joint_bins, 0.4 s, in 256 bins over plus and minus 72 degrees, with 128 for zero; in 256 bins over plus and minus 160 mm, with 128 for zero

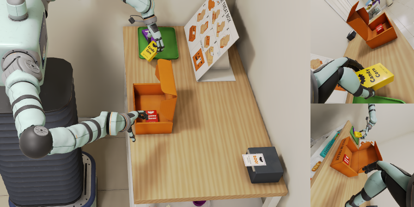R joints 47 94 -68 125 62 -14 2, 428 -275 1011, 43 0 -90, 46 86 22, 81, tips 12 -10 103, 18 89 104, 4 90 106. L joints 59 64 -65 85 114 -52 -17, 536 252 966, -1 1 -100, -59 81 1, 52, tips 12 -6 105, 18 -71 105, 3 -71 105. Torso joints 331. Base. Camera 330 -1228 2190, 11 67 -73, 99 -9 6

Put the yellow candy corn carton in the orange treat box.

128 128 128 128 128 128 128 255 128 128 128 128 128 128 128 128 128 137 124 115 166 55 125 242 118 128 128 128 128 128 128 128 128 128 128 128 128 128
